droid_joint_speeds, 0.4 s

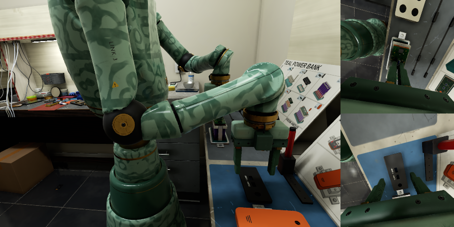R joints 5 15 -7 107 147 132 -120, 360 -275 50, 1 0 -100, 99 -13 1, 68. L joints 42 12 -72 99 84 -124 20, 340 5 93, 0 0 -100, 99 -12 0, 6. Torso joints 430. Base. Camera 173 -648 338, -3 94 -33, 100 1 -6

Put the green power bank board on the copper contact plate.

[0.00, 0.00, 0.00, 0.00, 0.00, 0.00, 0.00, 0.38, -0.01, -0.01, 0.00, -0.03, -0.03, 0.03, -0.03, 1.00, 0.000, 0.000, 0.000, 0.000]
